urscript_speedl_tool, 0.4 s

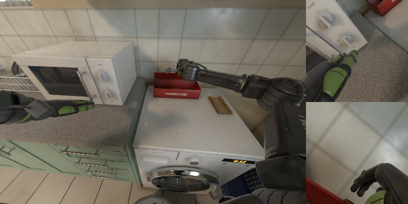R 171 274 648, 4 76 64, 7 -65 76, 31, tips 15 24 125, 24 70 126, 7 69 125, -10 40 67, -21 39 59. L -265 288 217, 0 100 0, -10 0 -100, 30, tips 56 -104 74, 27 -144 97, 4 -153 102, -17 -145 98, -40 -123 86. Base. Camera 1308, 0 64 77, 100 0 0

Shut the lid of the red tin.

speedl(in_tool([-0.003, -0.139, 0.032, -0.41, -0.01, 0.00]), a=5) # right
rq_move(176) # right
set_thumb([0.000, 0.001, -0.002]) # right
set_index([0.000, 0.000, 0.000]) # right
set_middle([0.000, 0.000, 0.000]) # right
set_ring([0.000, 0.000, 0.000]) # right
set_little([0.000, 0.000, 0.000]) # right
speedl(in_tool([0.000, 0.000, 0.000, 0.00, 0.00, 0.00]), a=5) # left
rq_move(176) # left
set_thumb([0.000, 0.000, 0.000]) # left
set_index([0.000, 0.000, 0.000]) # left
set_middle([0.000, 0.000, 0.000]) # left
set_ring([0.000, 0.000, 0.000]) # left
set_little([0.000, 0.000, 0.000]) # left
set_base([0.000, 0.000, 0.000])
